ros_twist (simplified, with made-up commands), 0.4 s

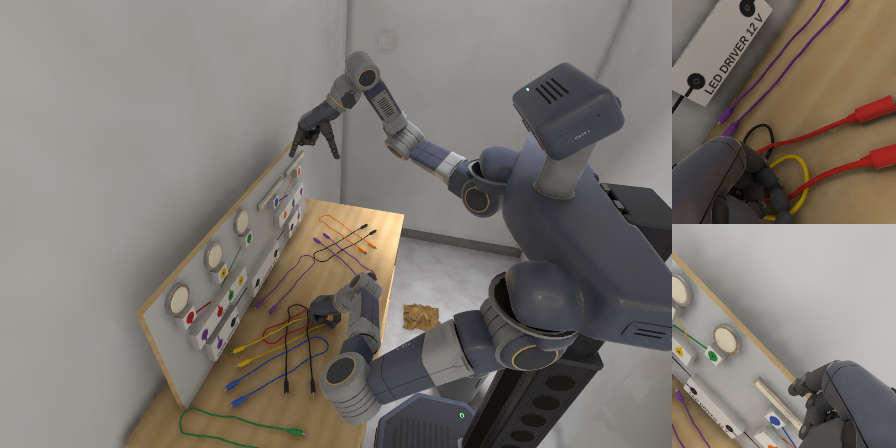R 535 -212 463, 0 0 -100, 99 17 0, 72, tips 15 -12 123, 15 105 124, 6 44 74, -10 40 66, -21 39 60. L 462 -41 -2, 5 13 -99, -94 35 0, 0, tips 18 -38 107, 19 -53 108, 6 -43 74, -10 -40 66, -21 -39 60. Base. Camera 302 626 878, 16 -79 -59, -98 -21 2

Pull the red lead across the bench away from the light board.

right_twist: {linear: {x: 0.000, y: 0.000, z: 0.000}, angular: {x: 0.00, y: 0.00, z: 0.00}}
right_gripper: {position: 0.072}
right_thumb: {thumb_x: 0.000, thumb_y: 0.000, thumb_z: 0.000}
right_index: {index_x: 0.000, index_y: 0.000, index_z: 0.000}
right_middle: {middle_x: 0.000, middle_y: 0.000, middle_z: 0.000}
right_ring: {ring_x: 0.000, ring_y: 0.000, ring_z: 0.000}
right_little: {little_x: 0.000, little_y: 0.000, little_z: 0.000}
left_twist: {linear: {x: -0.061, y: -0.015, z: 0.040}, angular: {x: 0.00, y: 0.00, z: 0.00}}
left_gripper: {position: 0.000}
left_thumb: {thumb_x: 0.000, thumb_y: -0.013, thumb_z: 0.000}
left_index: {index_x: -0.001, index_y: 0.006, index_z: -0.001}
left_middle: {middle_x: 0.000, middle_y: 0.000, middle_z: 0.000}
left_ring: {ring_x: 0.000, ring_y: 0.000, ring_z: 0.000}
left_little: {little_x: 0.000, little_y: 0.000, little_z: 0.000}
cmd_vel: {linear: {x: 0.000, y: 0.000}, angular: {z: 0.000}}
